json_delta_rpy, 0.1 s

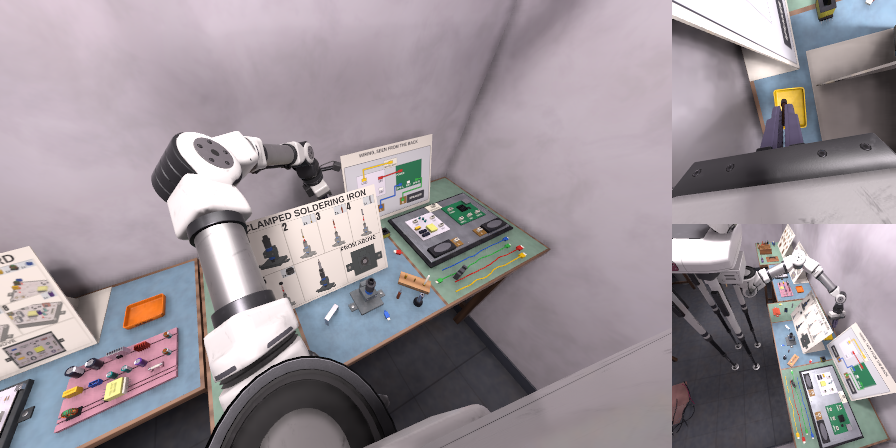R 858 -184 152, 6 -35 -93, -99 -14 -1, 5. Base. Camera 247 -24 681, 67 -21 -71, -30 -95 0

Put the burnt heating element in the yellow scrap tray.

{"arm": {"position": {"x": 0.0, "y": 0.0, "z": -5.5}, "grip": 0.00}}
